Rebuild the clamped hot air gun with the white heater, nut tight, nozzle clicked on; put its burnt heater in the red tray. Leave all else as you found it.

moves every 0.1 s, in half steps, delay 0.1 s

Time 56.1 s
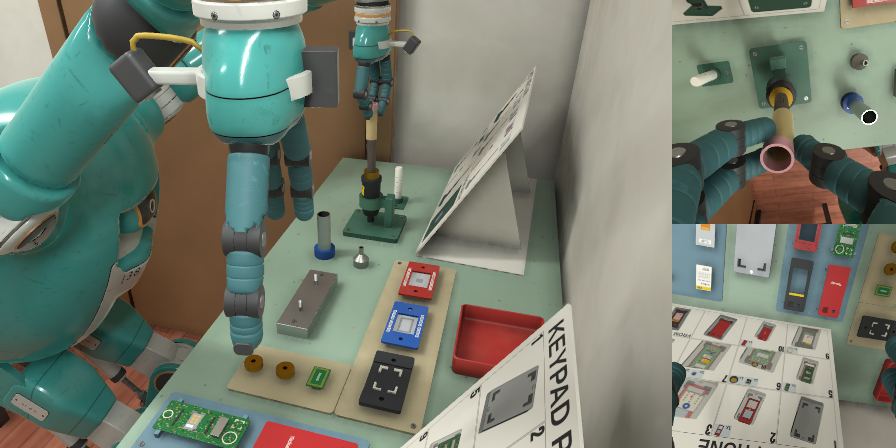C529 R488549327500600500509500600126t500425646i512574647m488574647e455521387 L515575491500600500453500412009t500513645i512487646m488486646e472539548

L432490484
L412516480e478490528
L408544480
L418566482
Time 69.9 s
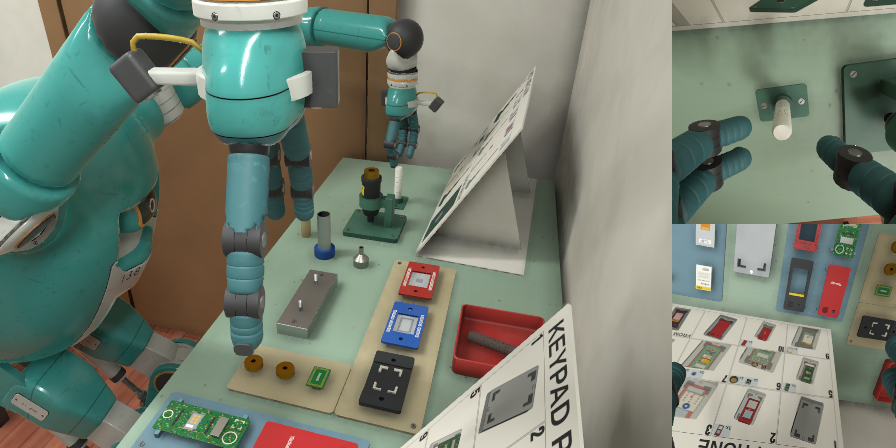C529 R488549327500600500509500600126t500425646i512574647m488574647e455521387 L532610518501600500453500412042t500530645i512471646m488471646e471553561

hold
L498518500500500502500t500496500i500504500m500504500
L498542498
L500568498t500496500i500504500m500504500
L500582498t500496500i500504500m500504500e506522502
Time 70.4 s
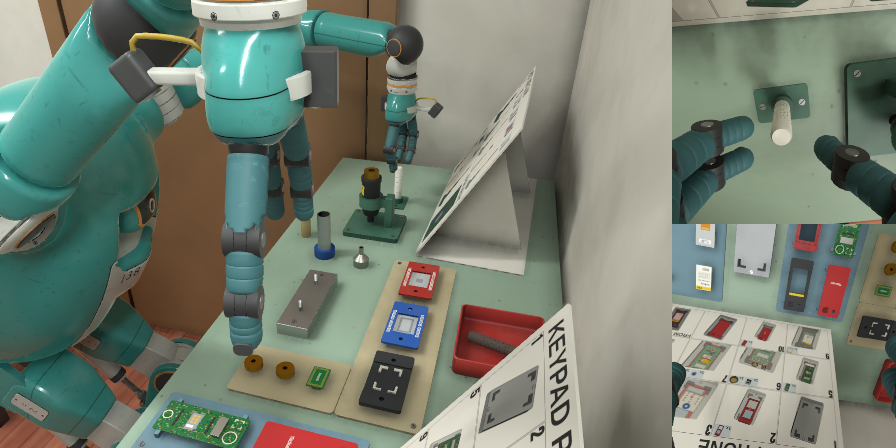C529 R488549327500600500509500600126t500425646i512574647m488574647e455521387 L532615518500600500453500411037t500528645i512473646m488473646e471555561

L500572500t500496500i500504500m500504500
L500548500t500496500i500504500m500504500
L500524500t500496500i500504500m500504500
L500508500t500496500i500504500m500504500
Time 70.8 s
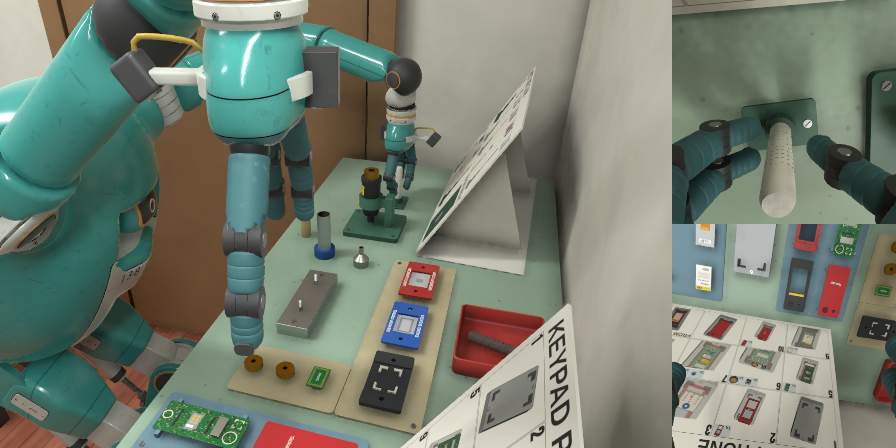C529 R488549327500600500509500600126t500425646i512574647m488574647e455521387 L532629518500600500453500412028t500523645i512478646m488478646e472559561

Lt500496500i500504500m500504500
Lt500496500i500504500m500504500
Lt500496500i500504500m500504500
Lt500496500i500504500m500504500
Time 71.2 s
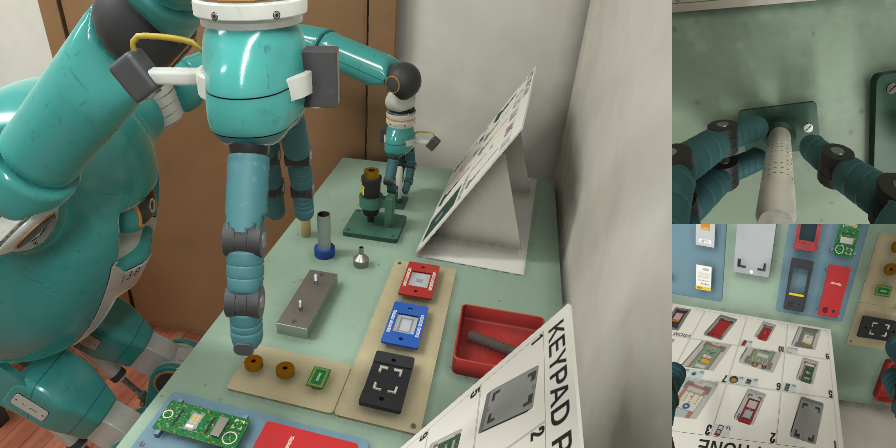C529 R488549327500600500509500600126t500425646i512574647m488574647e455521387 L532630518500600500453500412019t500518645i512482646m488482646e473560561

Lt500496500i500504500m500504500
Lt500496500i500504500m500504500
Lt500496500i500504500m500504500
Lt500496500i500504500m500504500
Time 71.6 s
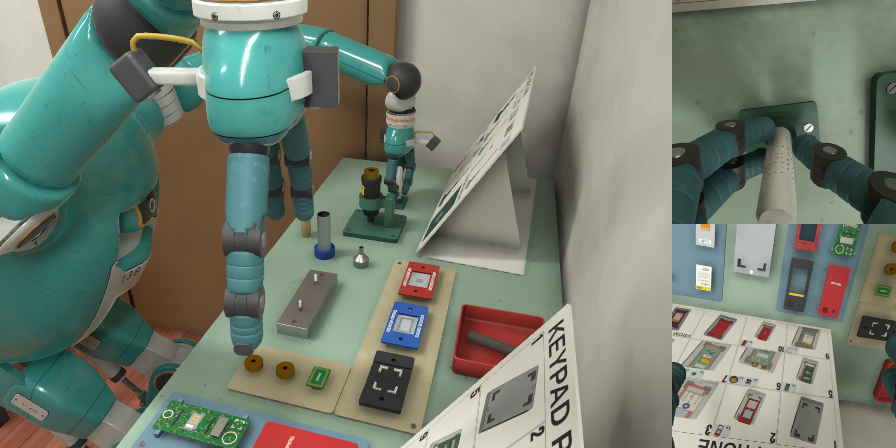C529 R488549327500600500509500600126t500425646i512574647m488574647e455521387 L532630518500600500453500412010t500514645i512487646m488486646e473560561

Lt500501500i500499500m500499500
L500492500t500495498i500503499m500504499
L500484500t500490495i500508497m500508497
L500476500t500486493i500511495m500511495
L500472500t500487494
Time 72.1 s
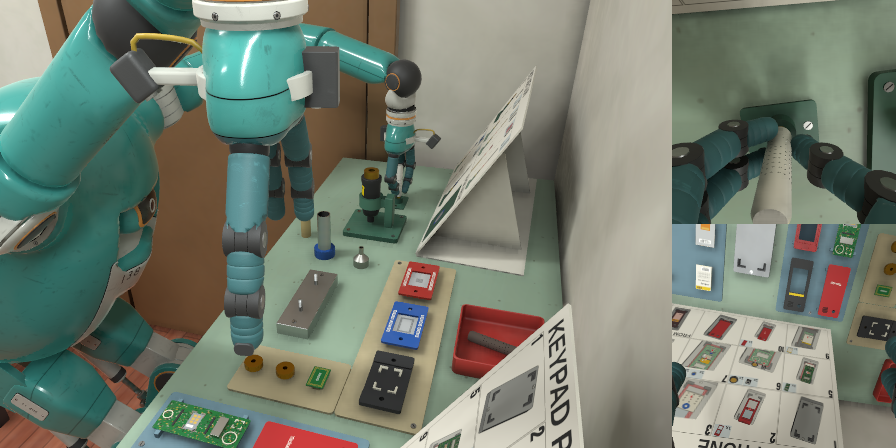C529 R488549327500600500509500600126t500425646i512574647m488574647e455521387 L532628518500600500453500412006t500512645i512488646m488488646e472559562

L500454498i500510496m500511495
L498436496i500509497
L492416488
L488406480502500500500e494460486
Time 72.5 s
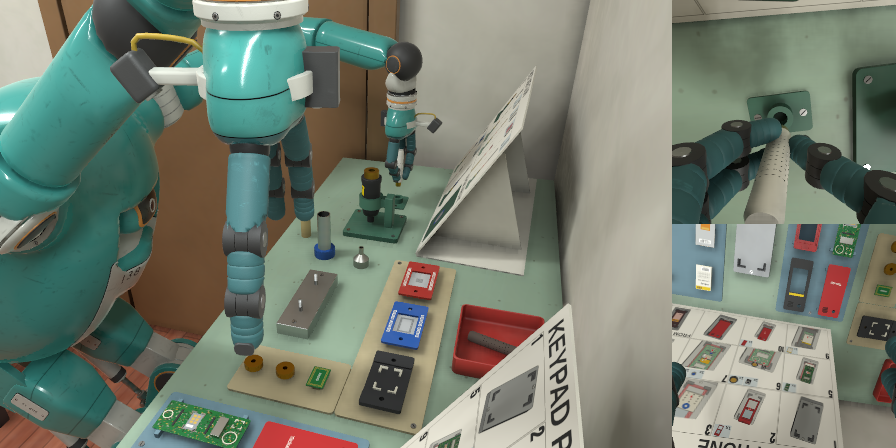C529 R488549327500600500509500600126t500425646i512574647m488574647e455521387 L532619517500600500453500412004t500510644i512490646m488489646e471556561

L480406468e496458482
L470418452e500464478
L462436436e502470476
L456456426e504472472
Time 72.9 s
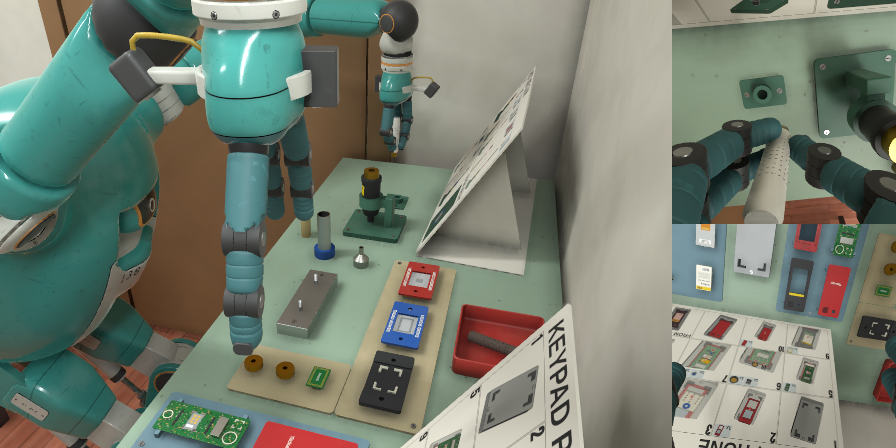C529 R488549327500600500509500600126t500425646i512574647m488574647e455521387 L527599511500600500453500412004t500510644i512490646m488489646e470548558

L454476424
L458492432
L470506450
L482514470
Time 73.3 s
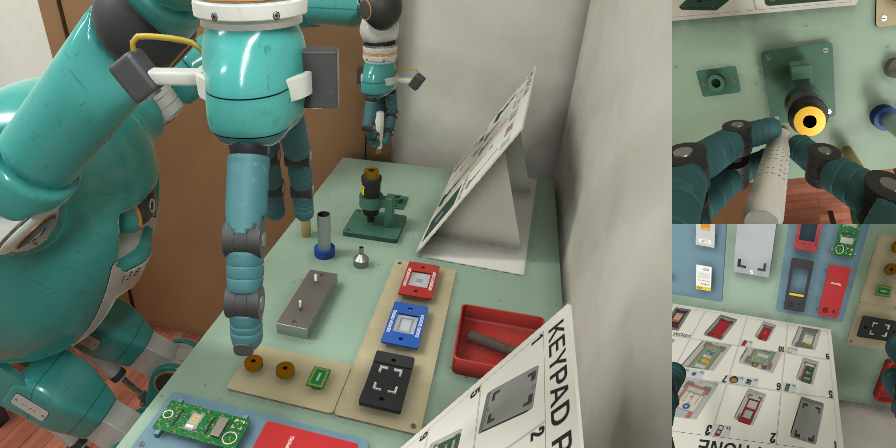C529 R488549327500600500509500600126t500425646i512574647m488574647e455521387 L518593495500600501453501412004t500510644i512490646m488489646e472543553

L492512488
hold
hold
hold
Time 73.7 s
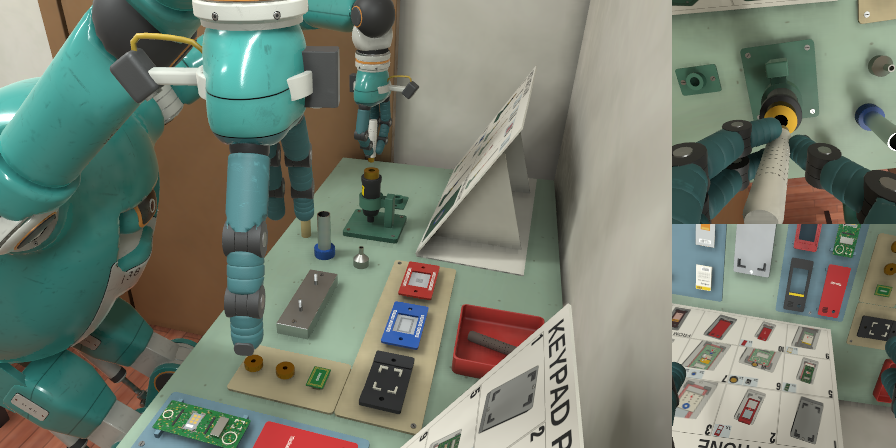C529 R488549327500600500509500600126t500425646i512574647m488574647e455521387 L515595491500600501453500412004t500510644i512490646m488489646e473544551

L500512498506500496500
L500522496514500494500
L500524496512502494500
L500518498
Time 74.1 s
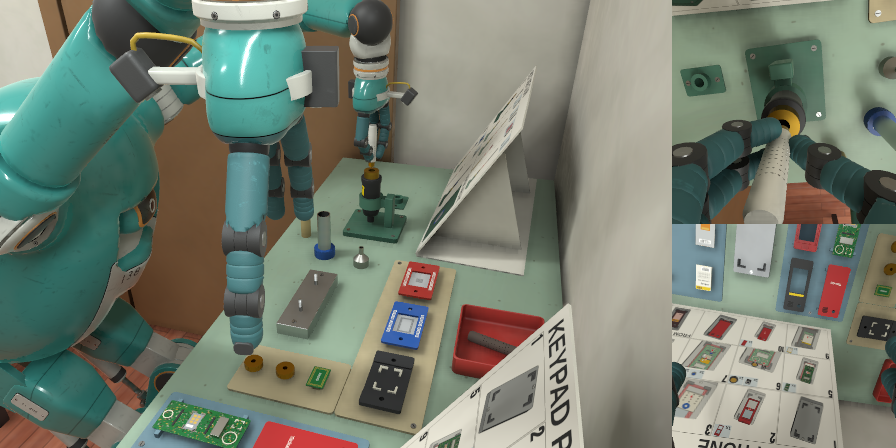C529 R488549327500600500509500600126t500425646i512574647m488574647e455521387 L516598491503600507453507412004t500510644i512490646m488489646e473544550

L500516502
L500514502
L500514500
L500512498
